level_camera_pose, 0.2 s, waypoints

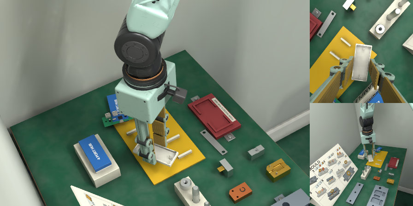R -78 915 708, -1 100 0, -48 -1 -88, 43. Camera 996, -6 73 68, 100 8 0
R480729427499600500452499412043

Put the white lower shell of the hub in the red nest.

R486728433500600500445500417038
